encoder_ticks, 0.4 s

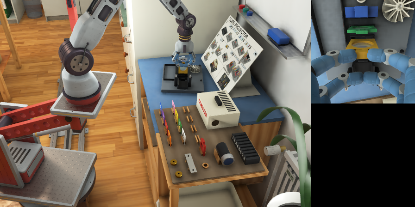R joints -36 34 107 0 39 30, 716 319 103, 0 0 -100, 99 10 0, 13, tips 18 -16 131, 18 13 131, -18 7 127, -18 -7 127. Torso joints 412. Base. Camera 821 -1081 924, -14 78 -61, 99 17 -1
1635,2435,3263,2050,2494,2392,13,18,-16,131,18,13,131,-18,7,127,-18,-7,127,412,0,0,2048

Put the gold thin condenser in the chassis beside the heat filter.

1637,2437,3266,2054,2486,2388,0,18,-10,128,18,5,127,-18,5,127,-18,-6,127,412,0,0,2048
